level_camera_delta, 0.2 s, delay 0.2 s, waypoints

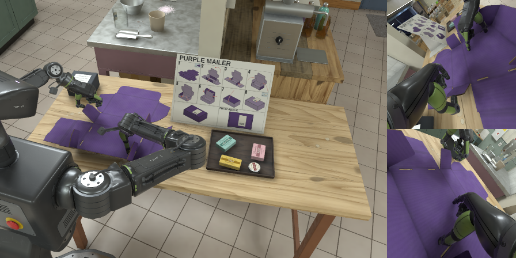R -235 1037 973, 1 100 1, -32 -1 95, 68, tips 16 -10 123, 16 102 125, 6 44 74, -10 40 66, -22 39 59. L -406 996 1130, 10 99 0, -99 10 -3, 29, tips 16 -16 107, 16 -78 108, 6 -43 74, -10 -40 66, -21 -39 60. Base. Camera 1051, 3 70 71, 100 -5 0

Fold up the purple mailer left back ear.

R500508497498500499486t500504501i501490502m500500500r500500500l500500500 L535486492500500500499t500500500i500501500m500500500r500500500l501500499 B501500500
